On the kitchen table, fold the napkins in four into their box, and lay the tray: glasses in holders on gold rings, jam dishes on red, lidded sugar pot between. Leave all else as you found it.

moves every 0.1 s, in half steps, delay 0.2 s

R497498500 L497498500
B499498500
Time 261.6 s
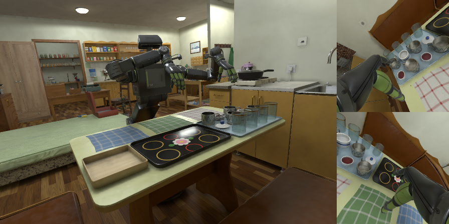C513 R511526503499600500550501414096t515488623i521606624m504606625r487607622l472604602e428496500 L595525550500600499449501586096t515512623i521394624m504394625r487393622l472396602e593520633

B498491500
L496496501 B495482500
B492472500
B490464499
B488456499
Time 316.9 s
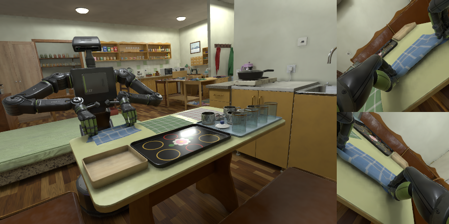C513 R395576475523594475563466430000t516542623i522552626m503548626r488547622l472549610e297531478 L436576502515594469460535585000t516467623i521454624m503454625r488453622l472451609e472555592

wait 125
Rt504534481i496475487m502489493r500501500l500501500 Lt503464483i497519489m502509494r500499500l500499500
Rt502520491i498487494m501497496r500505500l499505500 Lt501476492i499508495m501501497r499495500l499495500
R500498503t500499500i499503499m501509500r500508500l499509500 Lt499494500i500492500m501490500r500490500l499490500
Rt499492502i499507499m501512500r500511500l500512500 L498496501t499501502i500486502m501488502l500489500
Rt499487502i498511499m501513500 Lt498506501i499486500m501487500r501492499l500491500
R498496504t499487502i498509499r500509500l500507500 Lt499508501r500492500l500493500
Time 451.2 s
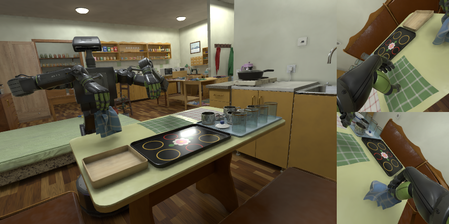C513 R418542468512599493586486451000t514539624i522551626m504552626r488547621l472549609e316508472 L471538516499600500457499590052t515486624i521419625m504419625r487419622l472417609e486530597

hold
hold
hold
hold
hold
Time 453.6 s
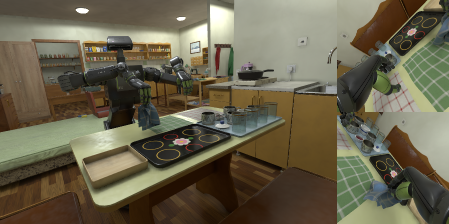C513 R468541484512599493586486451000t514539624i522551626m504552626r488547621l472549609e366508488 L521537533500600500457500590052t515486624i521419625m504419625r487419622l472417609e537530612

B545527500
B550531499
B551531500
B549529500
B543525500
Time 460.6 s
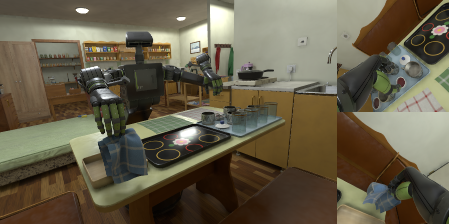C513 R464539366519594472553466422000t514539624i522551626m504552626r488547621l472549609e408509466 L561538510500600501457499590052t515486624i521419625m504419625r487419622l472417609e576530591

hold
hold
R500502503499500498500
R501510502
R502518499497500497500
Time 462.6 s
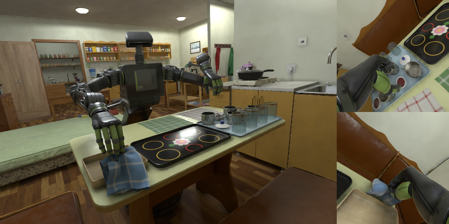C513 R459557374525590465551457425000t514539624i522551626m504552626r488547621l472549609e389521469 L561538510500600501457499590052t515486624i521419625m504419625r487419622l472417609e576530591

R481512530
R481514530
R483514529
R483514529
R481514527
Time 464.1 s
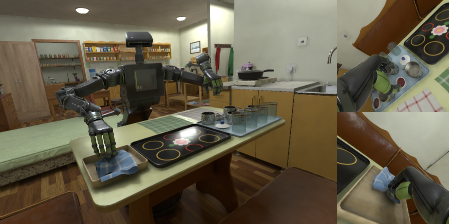C513 R445570395525590465551457425000t514539624i522551626m504552626r488547621l472549609e364526480 L561537510500600501457499590052t515486624i521419625m504419625r487419622l472417609e576530591

R487510522501500502500
R487508519
R490506516
R492504512503500500500
R497502508
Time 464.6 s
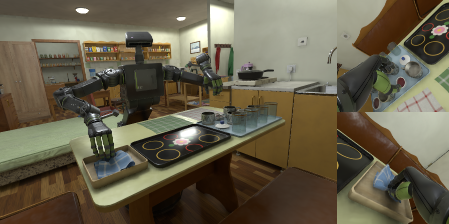C513 R441573401524591466551459425000t514539624i522551626m504552626r488547621l472549609e360526483 L561537510500600501457499590052t515486624i521419625m504419625r487419622l472417609e576530591

hold
hold
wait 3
R500498500
hold
R501498502
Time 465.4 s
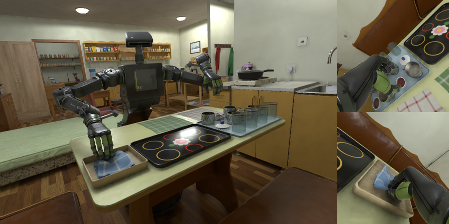C513 R440574402523591467551460424000t514539624i522551626m504552626r488547621l472549609e359526484 L561538510500600501457499590052t515486624i521419625m504419625r487419622l472417609e576530591

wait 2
R500498503500500503500
R500500506503500503500
R497500508504500505500
R494500508504500505500
R495500507505500503500
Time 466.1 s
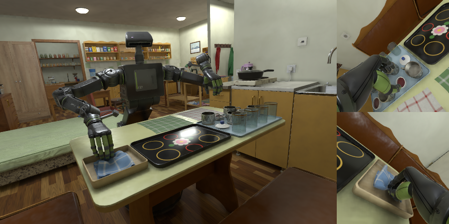C513 R440574403522592468552461424000t514539624i522551626m504552626r488547621l472549609e359526484 L561538510500600501457499590052t515486624i521419625m504419625r487419622l472417609e576530591

R497502505505500503500
R498500504503500503500
hold
hold
R498498501
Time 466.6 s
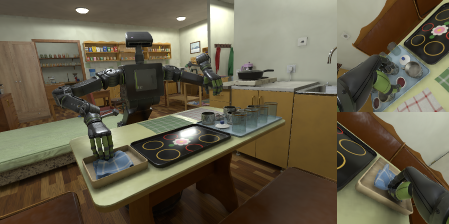C513 R440575404519594471553466423000t514539624i522551626m504552626r488547621l472549609e359525484 L561538510500600501457499590052t515486624i521419625m504419625r487419622l472417609e576530591

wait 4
R500498500t503516494i498491496m500495497r500501500
Rt502509497i499497498m500499498r499505501l500504500
R502496499t502499500i500507500m500506500r500508500l500509500
Rt502495500i500509500m500508500r500508500l500512500
R502496499t501491501i500511500m500510500r500511500l500511500
Ri500507500m500506500l500507500
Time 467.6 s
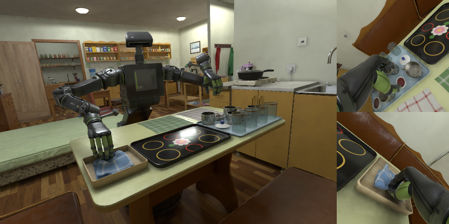C513 R439575403519594471553466423003t515538624i521556625m504557625r488554621l472558609e359525483 L561538510500600501457499590052t515486624i521419625m504419625r487419622l472417609e576530591

R503496500t500494500i500505500m500505500r500508500l500506500
R503496500
R500492500t500496500i500503500m500504500r500505500l500505500
R498488501r500503500e497490500
R498482504t500496500i500503500m500503500r500503500l501503500e496484498
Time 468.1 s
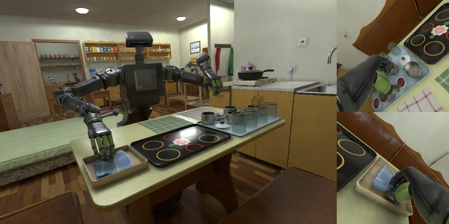C513 R440575403519594471553466423020t515529624i521565625m504565625r488565621l472567609e360525483 L561538510500600501457499590052t515486624i521419625m504419625r487419622l472417609e576530591

R498474507m500502500r500502500e493484501
R497470508t500497500i500503500m500503500r500503500l500503500e493492504
R494468508e491492505
R496468511t500497500i500503500m500503500r500503500l500503500e491484502
R498466513501500502500e491482502
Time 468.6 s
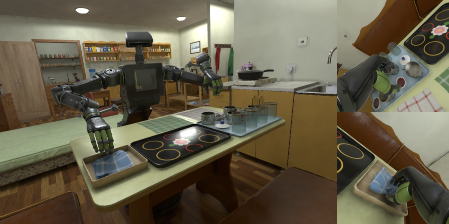C513 R439569404519594471553465423029t515524624i521569625m504569625r487570621l473571609e358522483 L561537510500600501457499590052t515486624i521419625m504419625r487419622l472417609e576530591

R502458517504500502500t500497500i500503500m500503500r500503500l500503500e494488502
R507452526505500503500e496486501
R508448533508500506500t500497500i500503500m500503500r500503500l500503500
R508444536511500506500
R510444536510500505500t500497500i500503500m500503500r500503500l500503500
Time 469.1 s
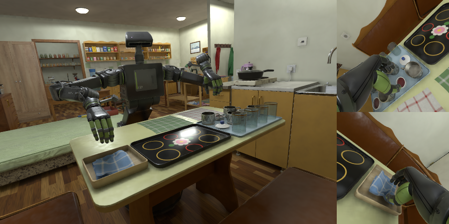C513 R440559409517595474554469422037t515521624i521573625m504573625r487573622l472575609e356518484 L561538510500600501457499590052t515486624i521419625m504419625r487419622l472417609e576530591

R511450533508500506500
R508458527507500505500t501498500i500502500m500502500r500502500l500502500
R506470519505500503500
R502482511504500502500
Rt500499500
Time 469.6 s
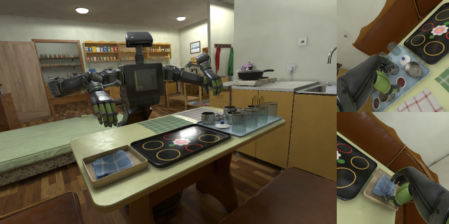C513 R441547417512598482555478420043t515518624i521576625m504577625r487577622l472579609e356514483 L561538510500600501457499590052t515486624i521419625m504419625r487419622l472417609e576530591

hold
hold
B497500500
B487500500
B473501500
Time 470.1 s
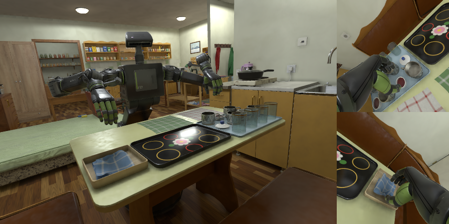C513 R442545418512598483555479419045t515517624i521576625m504577625r487577622l472579609e357514483 L561538510500600501457499590052t515486624i521419625m504419625r487419622l472417609e576530591

B459501500
B449502499
B442502499
B439502499
B440501500
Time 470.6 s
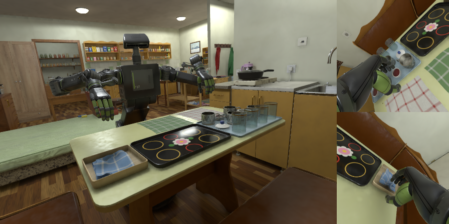C513 R430545438512598483555479419045t515517624i521576625m504577625r487577622l472579609e345513504 L550537530500600501458499591052t515486624i521419625m504419625r487419622l472417609e566530611

B444501500
B451502500
B463502499
B476501499
B490500500
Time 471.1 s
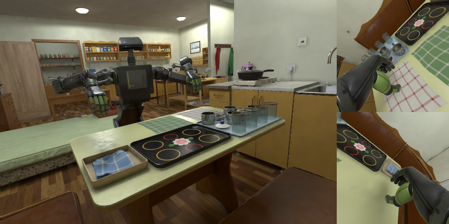C513 R418545461512598483555479419045t515517624i521576625m504577625r487577622l472579609e334514524 L537537553500600500458500591052t515486624i521419625m504419625r487419622l472417609e554530632

hold
hold
hold
hold
hold
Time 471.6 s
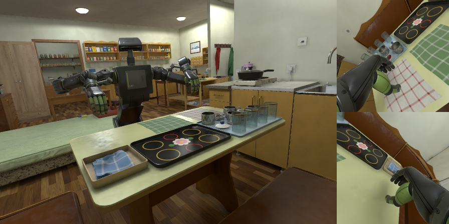C513 R417546464512598483555480419045t515517624i521576625m504577625r487577622l472579609e332514530 L536538555500600501458499591052t515486624i521419625m504419625r487419622l472417609e551530637

hold
hold
hold
hold
R505500506 L497502500
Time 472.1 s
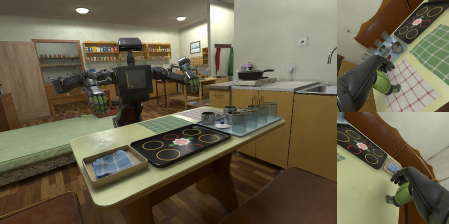C513 R416546464512598483555479419045t515517624i521576625m504577625r487577622l472579609e331514530 L536538556500600501458499591052t515486624i521419625m504419625r487419622l472417609e551530637

R513502512501498502500 L493506495i500501500m500501500
R530510522 L487514488
R542516530503496503500 L481522482t500499500r500501500l500501500
R553520539505496503500 L476528479499500498500
R558522542505496503500 L472530474r500501500
